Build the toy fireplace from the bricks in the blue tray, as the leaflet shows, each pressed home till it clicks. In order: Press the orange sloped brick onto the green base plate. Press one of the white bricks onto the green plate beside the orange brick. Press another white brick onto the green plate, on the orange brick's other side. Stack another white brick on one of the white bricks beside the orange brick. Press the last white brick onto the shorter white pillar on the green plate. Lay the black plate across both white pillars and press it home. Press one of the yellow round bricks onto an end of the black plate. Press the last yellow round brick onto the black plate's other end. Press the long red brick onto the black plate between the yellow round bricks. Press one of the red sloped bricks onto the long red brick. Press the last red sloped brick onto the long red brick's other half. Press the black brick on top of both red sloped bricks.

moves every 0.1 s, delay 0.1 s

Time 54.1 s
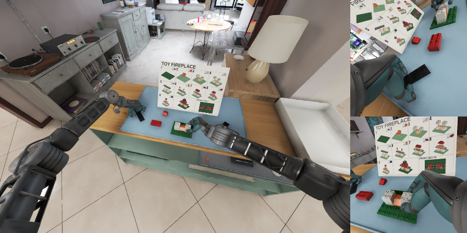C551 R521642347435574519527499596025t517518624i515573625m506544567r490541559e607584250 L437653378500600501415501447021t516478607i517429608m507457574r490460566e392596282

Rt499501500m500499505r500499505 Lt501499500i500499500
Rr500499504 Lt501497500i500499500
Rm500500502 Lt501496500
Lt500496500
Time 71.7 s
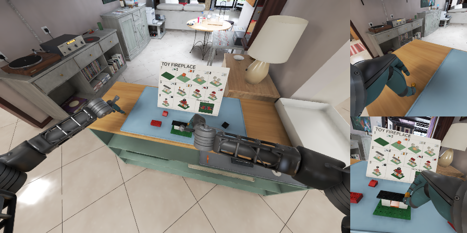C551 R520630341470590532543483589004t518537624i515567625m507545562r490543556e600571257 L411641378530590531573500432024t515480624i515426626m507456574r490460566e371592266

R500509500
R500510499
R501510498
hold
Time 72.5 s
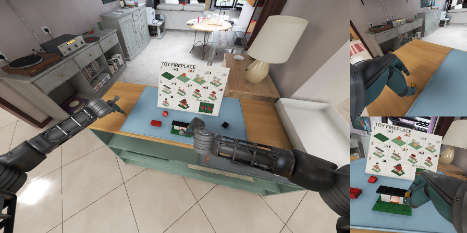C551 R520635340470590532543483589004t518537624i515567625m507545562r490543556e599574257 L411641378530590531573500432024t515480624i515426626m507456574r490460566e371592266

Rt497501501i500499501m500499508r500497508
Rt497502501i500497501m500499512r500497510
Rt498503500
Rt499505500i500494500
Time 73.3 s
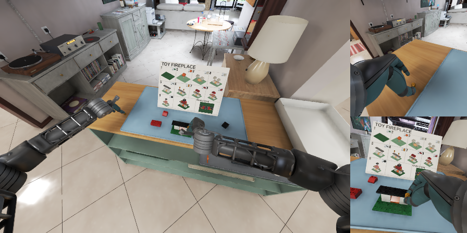C551 R520635340470590532543483589001t515538625i515564626m507544572r490540565e599574257 L411641378530590531573500432024t515480624i515426626m507456574r490460566e371592266

R502493502503499502500t502516494i503485495m500500497r500500497
R502494504503499502500i502485496m500500497r500500497
R503498505502499502500m500500497
R502500505m500500497r500500497
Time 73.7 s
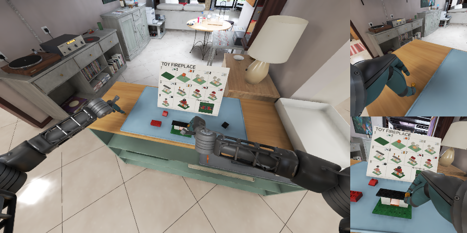C551 R520633342468588534542481589000t515539624i516564625m507544569r490540561e601574256 L411641378530590531573500432024t515480624i515426626m507456574r490460566e371592266

R501500503501500501500
R500500501m500500497r500501497
hold
Rm500500497
Rm500501498r500501499
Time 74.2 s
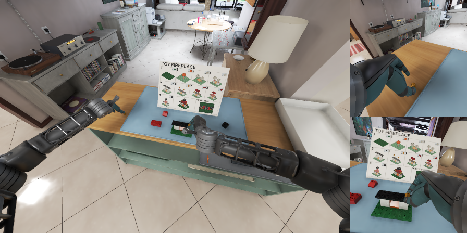C551 R521633343466587535542481589000t515539624i516564626m507544565r490541557e601575256 L411641378530590531573500432024t515480624i515426626m507456574r490460566e371592266

hold
hold
R501501501497500504500r500501499e500497500
R501501502494501507500
R502501503
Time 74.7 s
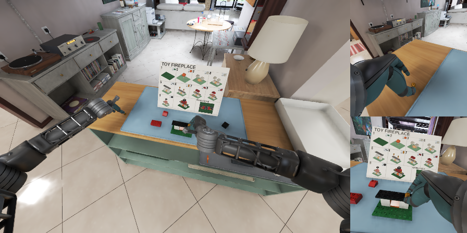C551 R521634343463587533543485589001t515539624i516564626m507545563r490542556e601575255 L411641378530590531573500432024t515480624i515426626m507456574r490460566e371592266

R501503502498500502500
R500503502
R500502502
hold
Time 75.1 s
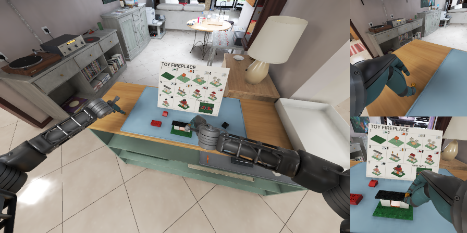C551 R521635344461587530544489589001t515539624i516564626m507545563r490543556e602575255 L411641378530590531573500432024t515480624i515426626m507456574r490460566e372592266

R500501501
R501501501
R502501501
R501503501
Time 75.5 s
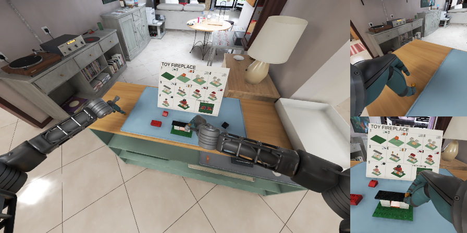C551 R521635344461587530544489589001t516539624i516564626m507545563r490543556e601575255 L411641378530590531573500432024t515480624i515426626m507456574r490460566e371592266

R500504500
R499504499
hold
hold
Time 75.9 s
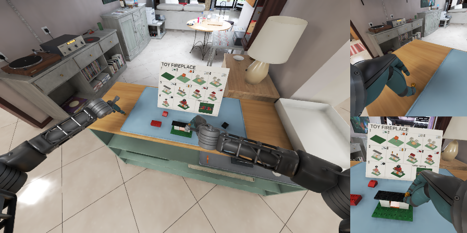C551 R522636344461587531544488589000t517539624i516564626m507545563r490543556e602576255 L411641378530590531573500432024t515480624i515426626m507456574r490460566e371592266

R499499500
R500497500
R500497499
R500498499
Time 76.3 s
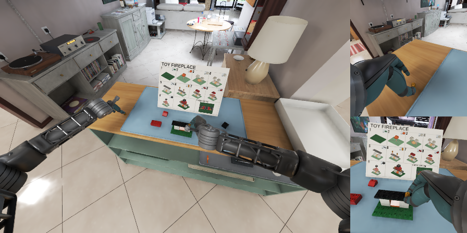C551 R522636344461587530544489589000t516539624i516564626m507545563r490543556e601576255 L411641378530590531573500432024t515480624i515426626m507456574r490460566e372592266

R500499500
hold
hold
hold
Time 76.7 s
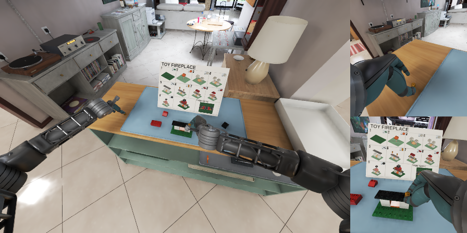C551 R522635344461587530544489589000t516539624i516564626m507545563r490543556e602576255 L411641378530590531573500432024t515480624i515426626m507456574r490460566e371592266

R500501500
R500502500t502514495i502484495
hold
hold
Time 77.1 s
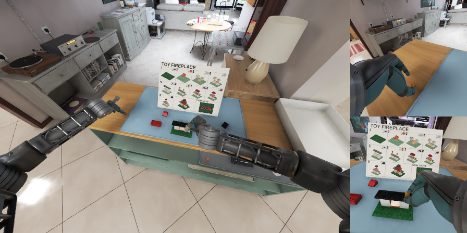C551 R522636344461587530544489589000t516539624i515564626m507545563r490543556e602576255 L411641378530590531573500432024t515480624i515426626m507456574r490460566e371592266

hold
hold
R501500499
hold
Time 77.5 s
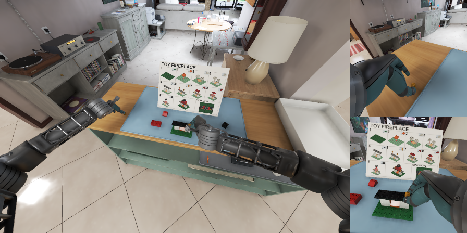C551 R522636344461587530544489589000t517539624i515564626m507545563r490543556e602576255 L411641378530590531573500432024t515480624i515426626m507456574r490460566e371592266

hold
hold
Rt500514495
R500502500
R500503500
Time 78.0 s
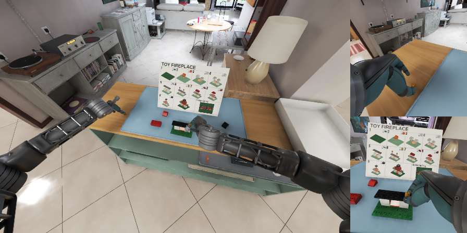C551 R522636344461587530544489589000t517539624i515564626m507545563r490543556e602576255 L411641378530590531573500432024t515480624i515426626m507456574r490460566e371592266

hold
R500503500
hold
hold
R500501500t500511496i502488496
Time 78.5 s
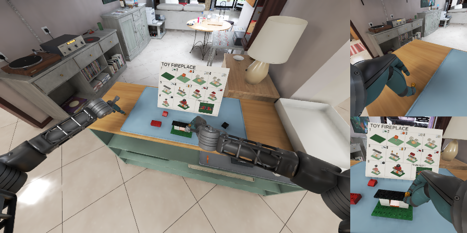C551 R522636344461587531544488589001t517539624i515564625m507545563r490543556e602577255 L411641378530590531573500432024t515480624i515426626m507456574r490460566e371592266

R500500500t500504499i501496499
Rt500499500i500501500
Rt500497500i500504500
Rt500496500i500505500
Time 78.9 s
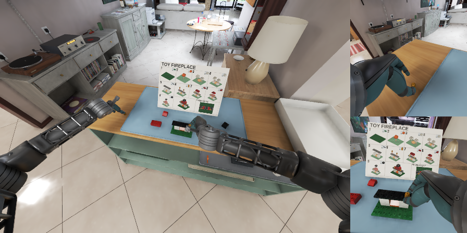C551 R522636344461587530544488589002t517537625i515564625m507545563r490543556e602577255 L411641378530590531573500432024t515480624i515426626m507456574r490460566e371592266

R500499500t499485499i500511500m500499505r500498504
R500494500t499488500i500506500m500499506r500497506
R500488500i500501500m499500506r500497507e501492500
R499484499i500497500m499500506r500499506e501490500
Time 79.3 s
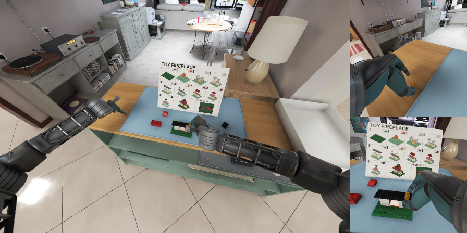C551 R522636344461587530544489589018t516526624i515574625m507544567r490541559e602576255 L411641378530590531573500432024t515480624i515426626m507456574r490460566e371592266

R498484497m500500505e502491499
R496489494m500500502r500501503e502492499
R495497491m500500502
R495501490
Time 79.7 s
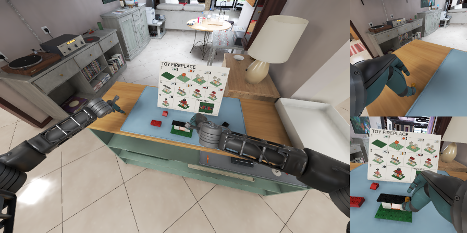C551 R521629343461587531544488589019t515523625i515571625m506544573r490540565e602572255 L411640378530590531573500432024t515480624i515426626m507456574r490460566e371592266

R496500493
R498501496
L500500500
R500500500
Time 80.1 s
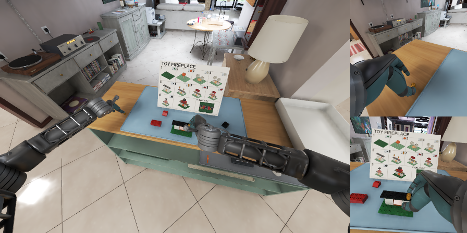C551 R519629339461587530544489589019t515523625i515571625m506544574r490540566e603572255 L411640378530590531573500432024t515480624i515426626m507456574r490460566e371592266

hold
hold
R500503499
R500507499
R500509499
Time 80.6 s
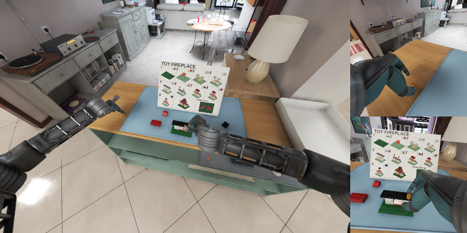C551 R519630339461587530544489589019t515523625i515571625m506544574r490540566e603572255 L411640378530590531573500432024t515480624i515426626m507456574r490460566e371592266

R500509499
R500511498
R500513497i499499500
hold
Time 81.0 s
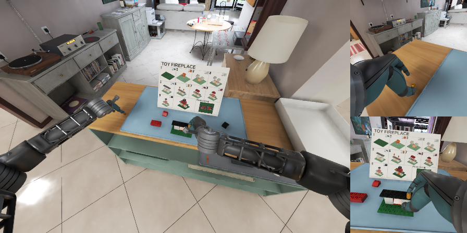C551 R519631339461586532544487589019t515523625i516570625m506544574r490540566e603574254 L411640378530590532573500432024t515480624i515426626m507456574r490460566e371592265

R499513496
Ri498500501
hold
L500501498t500495500i500505500
R499511497i498501501 L500506499
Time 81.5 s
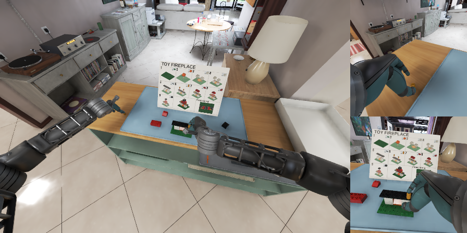C551 R519631339461586533544486589018t515523625i516570625m506544574r490540566e603574254 L411640378530590532573500432024t515480624i515426626m507456574r490460566e371592265

R499508497i497501500 L501511500i500505500
R499506497 L502514500t500496500i500506500
R500504498 L502513501i500506500
R501503498 L502511501t500496500i500506500
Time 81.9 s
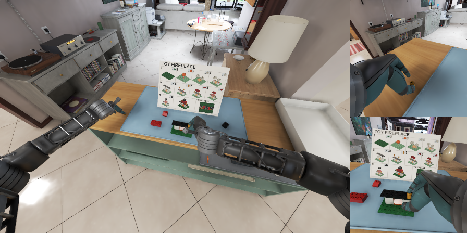C551 R519631339461586532543487589019t515523625i515571626m506544574r490540566e603574254 L412644379530590531573500432015t515474624i515433626m507456574r490460566e372593266

R501502499 L502509501t500496500i500506500
R501501499i499499500 L502508501t499496500i500506500
R500500499 L501508501t500496500i501506500
R500499499 L501505501t500496500i501506500
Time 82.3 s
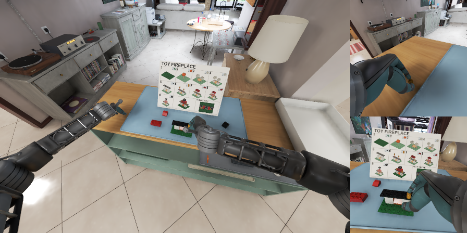C551 R519630339461587531544488589019t515523625i514571626m506544574r490540566e603573254 L413648379530590531573500432007t515470624i516440626m507456574r490460566e374595267

Lt500498500i500504499
R500500500i500499500 Lt501493498i501509497m500500499r500499499
Lt501487496i502513495m500500497r500500497
Ri501500500 Lt502485495i503515494
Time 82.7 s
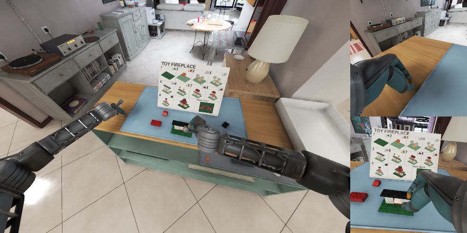C551 R519630339461587530544489589019t515523625i514570626m506544574r490540566e603573254 L413648380530590531573500432005t515469625i516443626m507456574r490460565e374596267

Lt502484495i503516494m500500497r500500497
R501498500 L500499500t501484495m500500497r500500497
R503489498e502490499 L501491499m500500497
R508480497500499500500 L504481498500501500500m500500497r500500497
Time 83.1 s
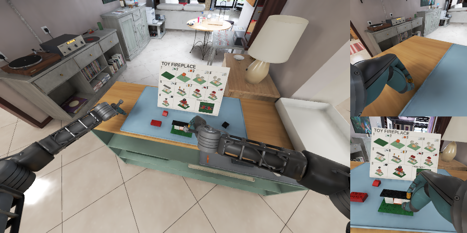C551 R519630339461587530544489589019t515523625i515571626m506544574r490540566e603573254 L413649380530590531573500432004t515468624i517443626m507456570r490460562e374596267

R523483495500493502500 L517477494500504500500
R538493493499487504500 L531479489500507500500t502484495m500500497r500499497
R546504492499484506500e538497462 L543485484500511500500e501496503
R542509494499482506500e530495466 L547490483500513500500m500500497r500499498e502496504
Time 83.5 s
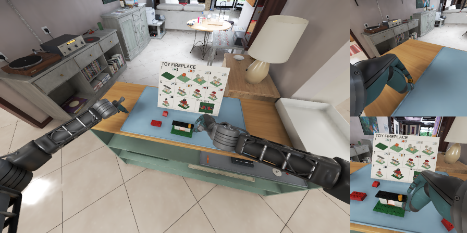C551 R530625336455586525533491594019t515523625i515571626m506544574r490540566e612570247 L422640376532590529568500427004t515468624i517443626m507456566r490459558e373594267

R535511496499483506500e520493474 L544492485500513500500e502498503
R530510497498484506500 L542494486500513500500e505503504
R527509497498486505500 L538495487500513500500t503484495m500499498r500499499e505504504
R524507499499488504500e506498491 L534496488500511500500e505503504
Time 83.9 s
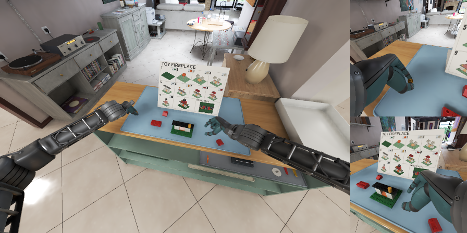C551 R544629334443582511511495599019t515523625i515571626m506544574r490540566e621567235 L440637370536590523553500415004t515468624i517443626m507456564r490459557e375594269

R520507499499489503500e507514490 L529496490500510500500
R520507498499489503500e508529489 L529496490500511500500e503503502
R525509497498486504500e507540488 L536495488500513499500e507501506
R532511496497484505500e503540490 L543493485500515499500
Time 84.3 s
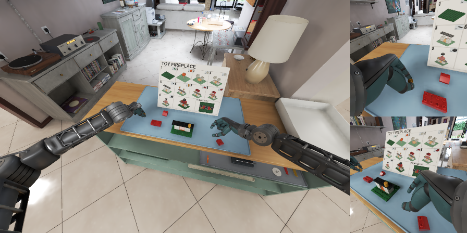C551 R552631333440580502498496600019t515523625i515571626m506544574r490540566e624570231 L451635365539590518541500409004t516468624i517443626m507455562r490458556e377595271

R535513495498483505500e499532496 L548494484500517500500
R534513495498484505500e496521501 L550494483500517500500
R524513496498487504500e494516504 L550493483500516500500
R513513497499491503500e494512505 L550493483500515500500
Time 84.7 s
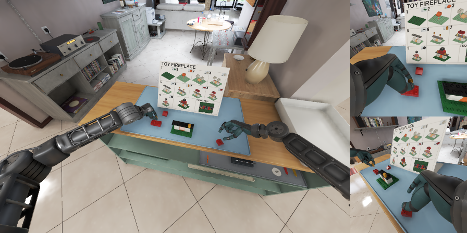C551 R567638330436575482474500596019t515523625i515571626m506544574r490540566e624584229 L473633358543590508517500401004t516468624i517443626m507455562r490458556e382596275

R504510498500495501500 L547495483500514500500
L544495485500512500500
L537497487500509500500
L530499489500507499500
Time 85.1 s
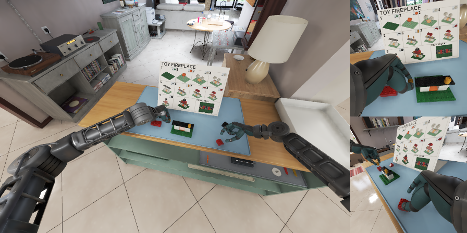C551 R569641329436573478468500595019t515523625i515571626m506544574r490540566e622587231 L492631351543590500498500400004t516468624i517443626m507455562r490458556e391598281

L519503493
L509507497
L503507499
L501504500
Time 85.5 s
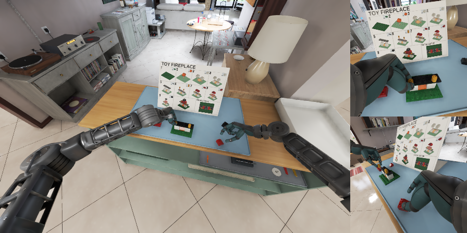C551 R569641329436574478468500595019t515523625i515571626m506544574r490540566e622587231 L499632348543590498494500400004t516468624i517443626m507455562r490458556e396600283

L501502500
hold
hold
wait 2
L499501502500500501500
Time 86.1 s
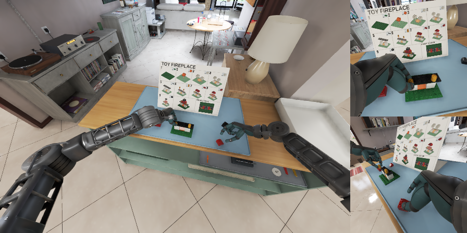C551 R569641329436574478468500595019t515523625i515571626m506544574r490540566e622587231 L500633348544590498494500400004t516468624i517443626m507455562r490458556e396601283

L499501503501500502500
L500501504
L501502504500501501500
L501502504500501501500
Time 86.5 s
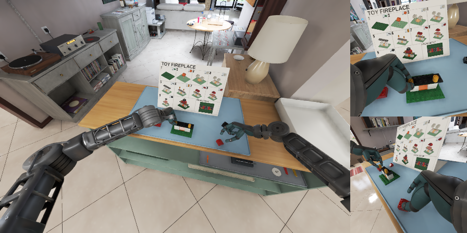C551 R569641329436574478468500595019t515523625i515571626m506544574r490540566e622587231 L499633349542591498494501400004t516468624i517443626m507455562r490458556e397600283

L500502503
hold
hold
hold
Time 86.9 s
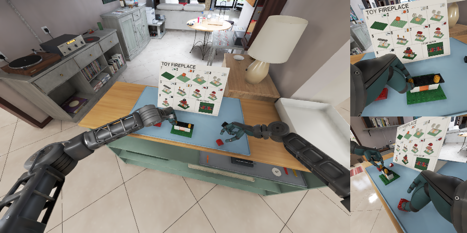C551 R569641329436574478468500595019t515523625i515571626m506544574r490540566e622587231 L499634350541591498493501400004t516468624i517443626m507455562r490458556e398601284

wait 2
L501501500
L501501501
L501502501
hold
L500502500
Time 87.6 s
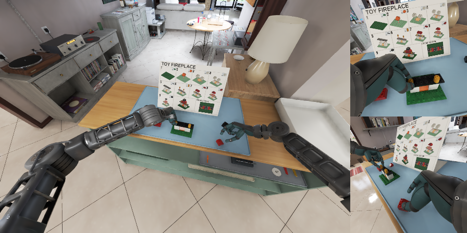C551 R569641329436574478468500595019t515523625i515571626m506544574r490540566e622587231 L500634351541591498493501400004t516468624i517443626m507455562r490458556e398601284

L500503500
L500503500
L500503499
hold
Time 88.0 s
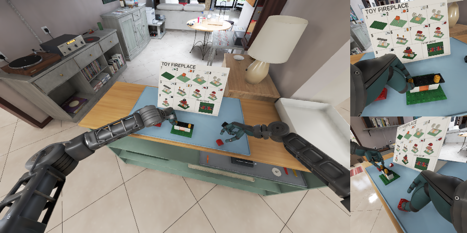C551 R569641329436574478468500595019t515523625i515571626m506544574r490540566e622587231 L500635351541591498493501400004t516468624i517443626m507455562r490458556e398601283

hold
L500501500t502488497i501512496r500499500
L500500500t500496499i500504499r500499500
Lt500501500i500499500r500501500
